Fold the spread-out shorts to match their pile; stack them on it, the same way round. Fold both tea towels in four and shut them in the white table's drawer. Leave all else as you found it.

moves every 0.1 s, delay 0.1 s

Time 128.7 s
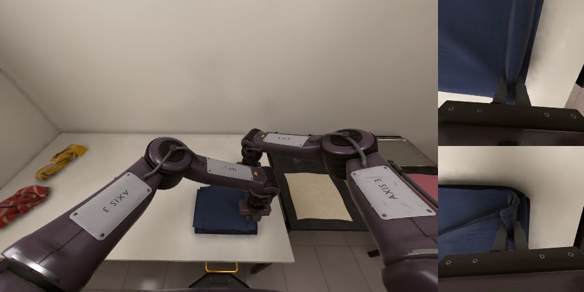C546 R533675357500600500600500502010e571564306 L534675312500600501600500503012e471567301 E500546

hold
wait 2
R499499498500500500540 L499499498499500499540
R499499498500500500540 L500499498499500499540
R500500499500500499540 L500499497500500500540
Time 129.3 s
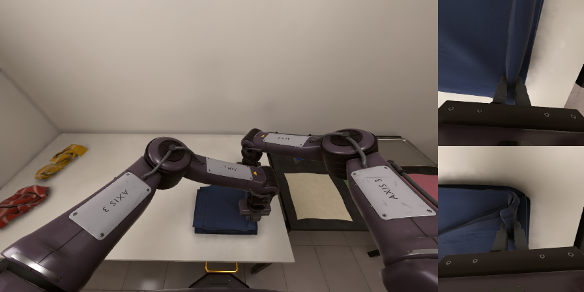C546 R533675357500600500600500502010e571564306 L534675312500600500600500503012e471567301 E500546

R500500499500500499540 L499499498500500500540
R499499498500500500540 L498499499500500500540
R499499498500500500540 L498499500500500500528
R499499499501500500538
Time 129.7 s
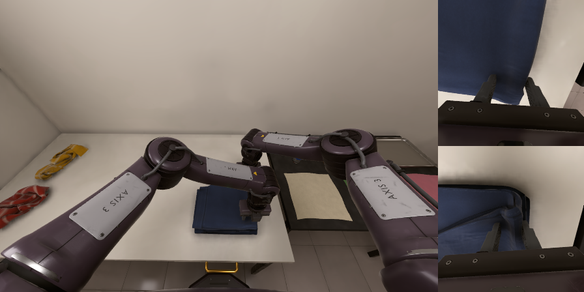C546 R533675357500600500600500502037e571565306 L534675312500600500600500503052e471567301 E500546

hold
R499498499500500500500
hold
hold
